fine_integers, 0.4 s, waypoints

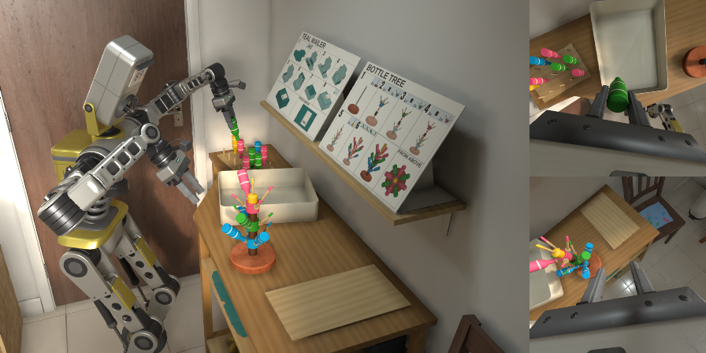R 391 -250 374, 61 0 -79, -1 -100 0, 43. L 375 375 333, 30 1 -95, -12 -99 -4, 33. Base. Camera 706 -1365 1047, -10 88 -47, 99 12 1
39082,-25040,37443,29748,-88,10089,4342,37546,37534,33315,-30746,1918,-4729,3251,0,0,0

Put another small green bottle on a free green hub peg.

39085,-25029,37382,29753,-91,10091,4342,38049,22438,30853,-30617,2418,-6854,2656,-1,1,-5
